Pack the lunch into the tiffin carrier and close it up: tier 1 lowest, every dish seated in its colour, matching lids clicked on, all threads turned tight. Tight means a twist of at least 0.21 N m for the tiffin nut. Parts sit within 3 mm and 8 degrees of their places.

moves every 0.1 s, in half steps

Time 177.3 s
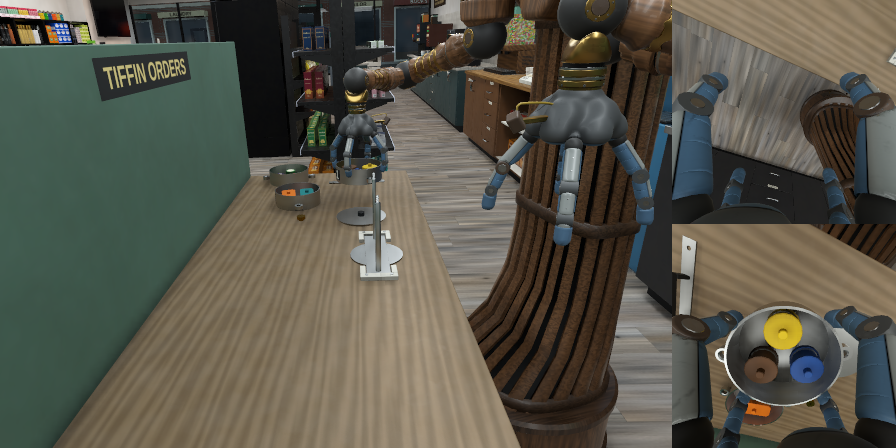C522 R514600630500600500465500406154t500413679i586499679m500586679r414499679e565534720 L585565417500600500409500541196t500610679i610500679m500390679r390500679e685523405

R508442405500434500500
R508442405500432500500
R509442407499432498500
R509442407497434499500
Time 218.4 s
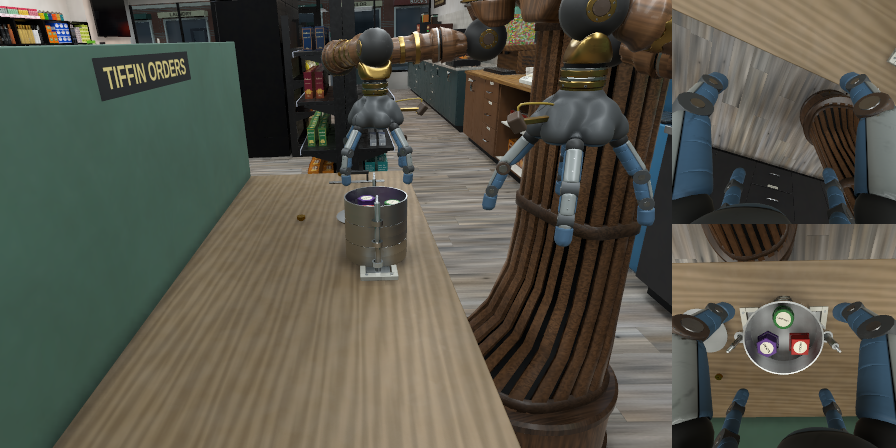C522 R520575522500600500426500432180t500400679i599500679m500599679r400500679e501513624 L586565417500600500409500541196t500610679i610500679m500390679r390500679e685524405

hold
hold
hold
hold
R499498528t500503500i498500500m500498500r502500500
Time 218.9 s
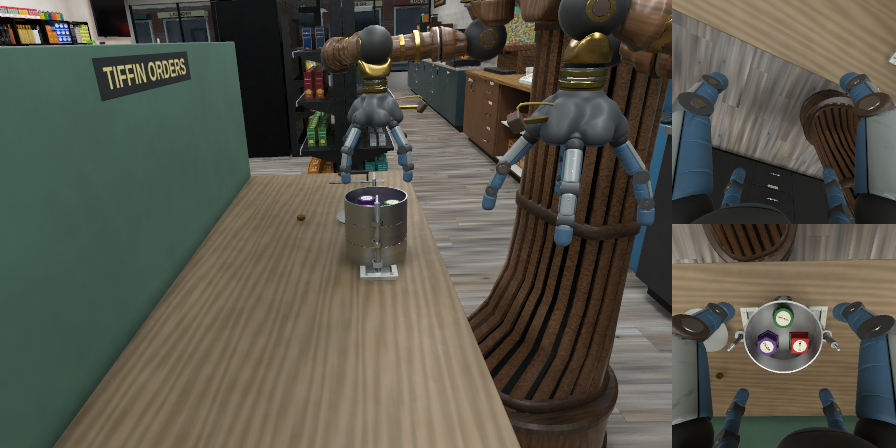C522 R520574522500600501426500432180t500400679i599500679m500599679r400500679e501511623 L586565417500600500409500541196t500610679i610500679m500390679r390500679e685524405

R496498556t500509500i492500500m500493500r507500500
R494496585500498500500t500512500i489500500m500489500r511500500
R490496605i489500500m500489500r511500500e511502596
R488496613t500506500i489500500m500489500r511500500e517496611
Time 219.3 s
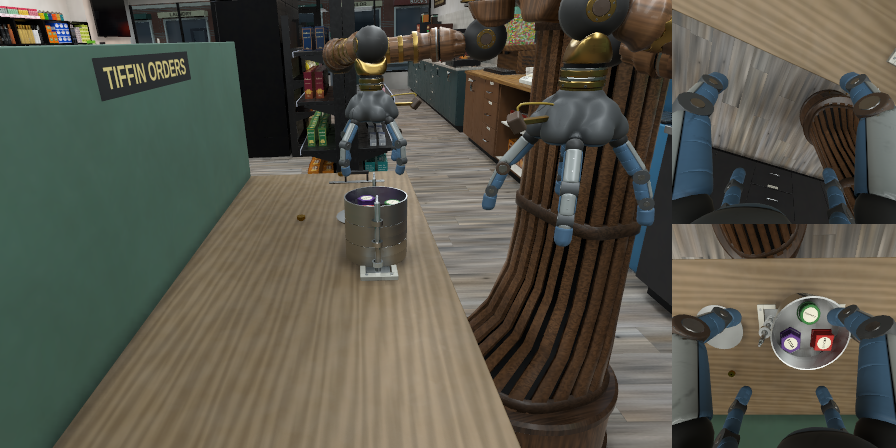C522 R518574538499600501427500432159t500411679i589500679m500589679r410500679e502512641 L585565417500600500409500541196t500610679i610500679m500390679r390500679e685523405

R490498612t500504500i489500500m500489500r511500500e524504612
R492510604t500505500i489500500m500489500r511500500e529514600
R491524593t500506500i488500500m500489500r511500500e531516592
R493544583t500508500i488500500m500489500r511500500e533522582
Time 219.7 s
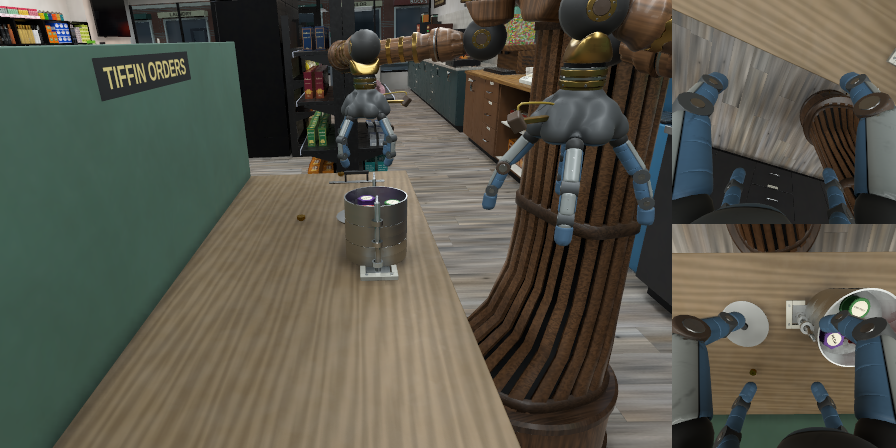C522 R516576561499600500427500432140t500417679i576500679m500576679r423500679e509514664 L586565417500600500409500541196t500610679i610500679m500390679r390500679e685524405

R493560576500500500500t500509500i488500500m500489500r511500500
R494576578t500509500i488500500m500488500r512500500
R493588583t500508500i488500500m500488500r512500500
R494586582t500510500i488500500m500488500r512500500e553536574
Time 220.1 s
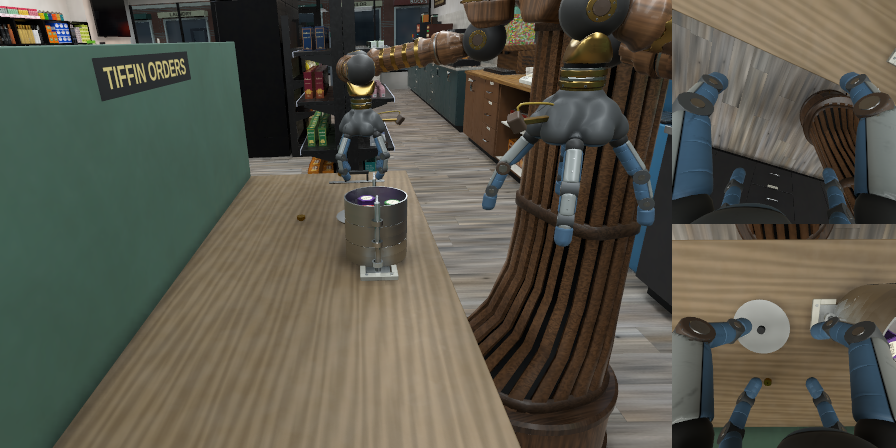C522 R514593578500600500427500432115t500428679i562500679m500562679r437500679e519524682 L586565417500600500409500541196t500610679i610500679m500390679r390500679e685524405

R494576574500498500500t500512500i488500500m500487500r513500500
R494560557t500512500i487500500m500487500r513500500
R498544542t500512500i487500500m500487500r513500500
R501522522t500513500i487500500m500487500r513500500
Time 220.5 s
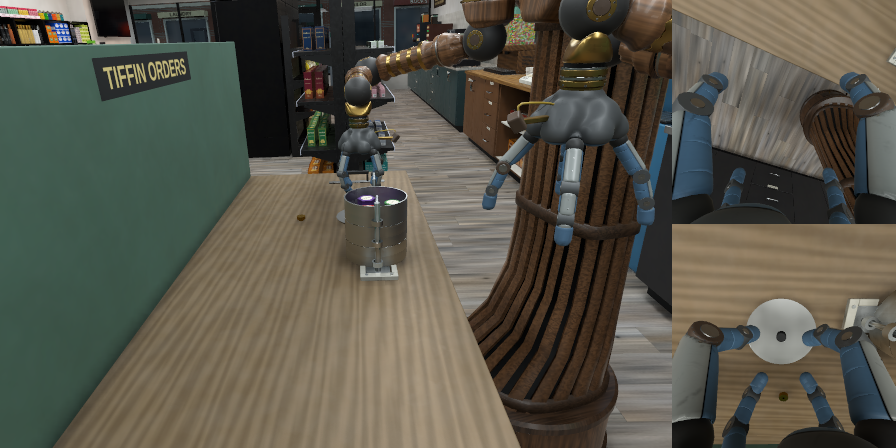C522 R513607591500600499428500431085t500443679i547500679m500547679r452500679e529530694 L586565417500600500409500541196t500610679i610500679m500390679r390500679e685524405

Rt500513500i487500500m500487500r513500500
R501498502t500513500i487500500m500487500r514500500
Rt500513499i494500499m500493499r507500499
Rt500513499i495500499m500494499r506500499
